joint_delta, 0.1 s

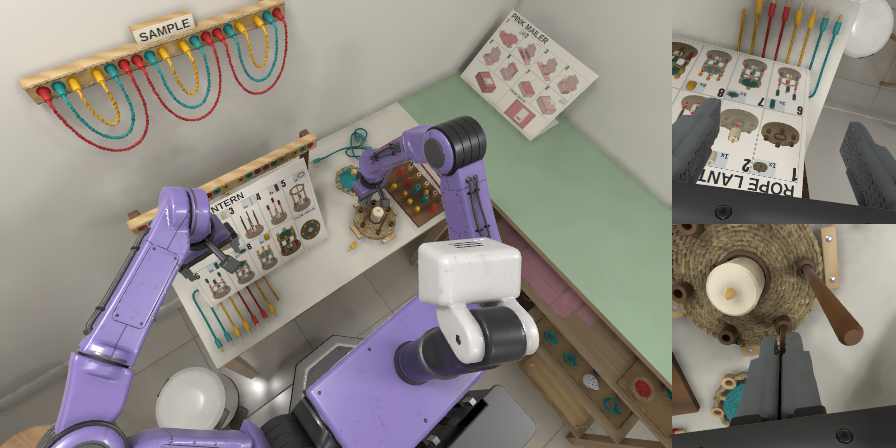R joints 137 8 -9 109 9 -31 -1, 464 -326 93, 0 0 -100, 6 100 0, 6. L joints 138 42 63 105 89 110 -161, 452 164 366, 0 0 -100, 0 100 0, 94. Torso joints 779. Base. Camera 121 182 1096, 30 -34 -89, -62 -78 9

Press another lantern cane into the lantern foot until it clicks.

R493497500494501496503516 L500501500502500499501500 B500500500
